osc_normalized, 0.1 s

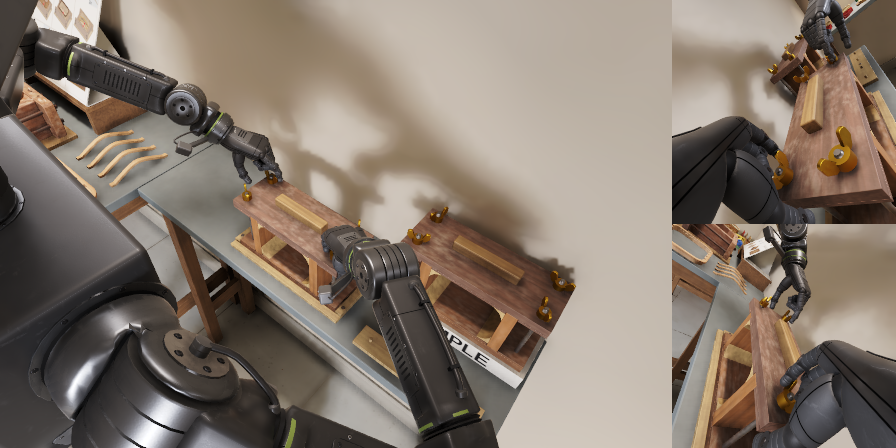R 415 -76 154, 10 24 -97, 40 88 26, 35, tips 13 5 104, 14 69 106, 5 37 62, -8 34 55, -18 32 50. L 470 173 154, 13 -22 -97, -51 82 -26, 38, tips 13 -5 104, 10 -75 105, 5 -37 63, -9 -34 56, -17 -33 50. Base. Camera 66 -385 761, 51 44 -74, 68 -73 3

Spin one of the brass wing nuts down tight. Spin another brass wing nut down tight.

[0.033, -0.030, 0.000, 0.000, 0.000, 0.000, 0.05, 0.000, 0.000, 0.000, -0.001, 0.014, -0.005, 0.000, 0.000, 0.000, 0.000, 0.000, 0.000, 0.000, 0.000, 0.000, -0.034, 0.031, 0.006, 0.000, 0.000, 0.000, 0.05, 0.000, 0.000, 0.000, 0.000, 0.000, 0.000, 0.000, 0.000, 0.000, 0.000, 0.000, 0.000, 0.000, 0.000, 0.000, 0.000, 0.000, 0.000]
